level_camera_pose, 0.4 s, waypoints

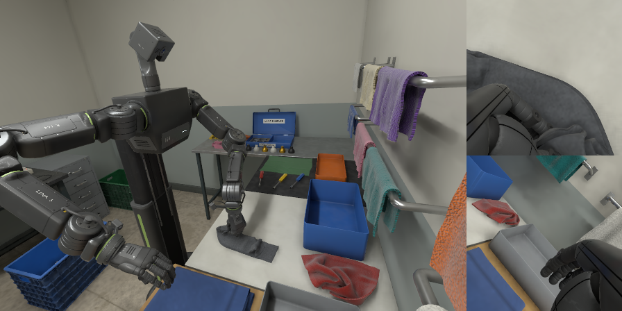R -222 445 365, 25 97 -3, 96 -26 -12, 60, tips 12 3 104, 17 76 105, 3 76 105, -11 77 102, -24 77 91. L -72 619 707, -34 78 52, -43 -62 66, 6, tips 11 -27 105, 19 -43 106, 3 -48 106, -12 -48 103, -25 -48 93. Base. Camera 1447, -4 38 93, 100 9 0
R445611341525597497596474488060t500500500i500500500m500500500r500500500l500500500 L482655427466578552457438566006t500500500i500500500m500500500r500500500l500500500 B500500500

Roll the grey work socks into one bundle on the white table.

R445611341525597497596475487060 L483655426479592533450461577038t502513500i498479499m501483499r502484499l502482499
